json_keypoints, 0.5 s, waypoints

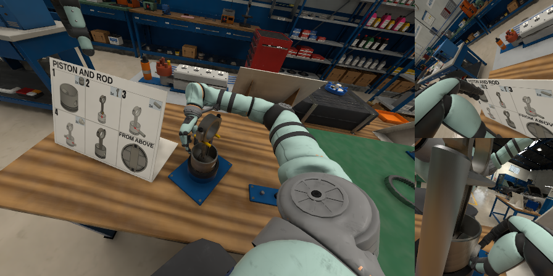R 404 -225 88, -54 7 -84, -25 94 25, 9, tips 13 24 104, 13 54 105, 6 37 56. L 464 -58 398, 0 0 -100, -100 0 0, 81, tips 13 10 103, 18 -89 104, 3 -90 105. Base. Camera 159 -54 464, 50 -48 -72, -59 -80 11
{"right": {"points": [469.4, -234.2, 188.2, 407.8, -238.9, 84.3, 400.4, -211.8, 91.5], "thumb": [13.2, 23.9, 104.3], "index": [13.2, 54.4, 105.4], "middle": [5.7, 36.7, 56.3]}, "left": {"points": [464.0, -58.6, 517.6, 413.4, -58.4, 397.7, 514.0, -58.4, 397.5], "thumb": [12.7, 10.3, 103.3], "index": [17.8, -89.0, 104.3], "middle": [3.5, -89.5, 105.3]}, "base": [0.0, 0.0, 0.000]}

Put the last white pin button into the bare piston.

{"right": {"points": [465.6, -236.5, 188.4, 402.5, -235.9, 85.9, 397.6, -217.1, 91.0], "thumb": [12.6, 28.5, 103.4], "index": [12.9, 49.5, 104.5], "middle": [5.5, 36.7, 57.5]}, "left": {"points": [463.7, -58.2, 517.6, 413.3, -58.1, 397.7, 513.9, -58.1, 397.6]}}
